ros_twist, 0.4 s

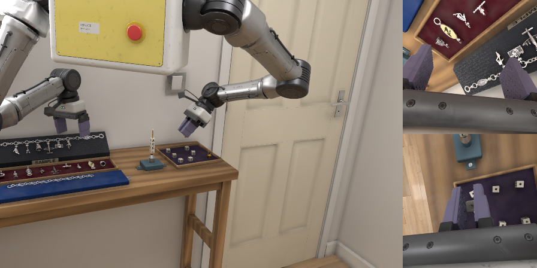R 378 -86 126, -40 50 -77, 78 63 0, 14. L 202 258 133, 2 -11 -99, 28 96 -10, 94. Base. Camera -922 -379 567, 93 16 -32, 20 -98 8

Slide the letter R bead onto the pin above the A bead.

right_twist: {linear: {x: -0.120, y: 0.143, z: 0.113}, angular: {x: 0.00, y: 0.01, z: 0.03}}
right_gripper: {position: 0.010}
left_twist: {linear: {x: 0.000, y: 0.000, z: 0.000}, angular: {x: 0.00, y: 0.00, z: 0.00}}
left_gripper: {position: 0.094}
cmd_vel: {linear: {x: 0.000, y: 0.000}, angular: {z: 0.000}}
